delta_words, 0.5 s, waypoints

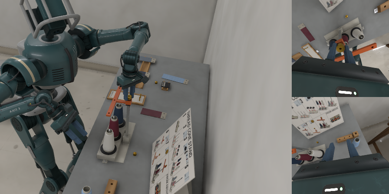R -163 987 1012, 69 70 -21, -29 0 -96, 40. L 15 990 1306, 2 100 -1, -77 1 -64, 25. Base. Camera 1283, 6 60 80, 100 -9 0

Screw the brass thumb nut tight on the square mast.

R right 0 L right 0 tipaway 1 cw 60 close 25 B500500500
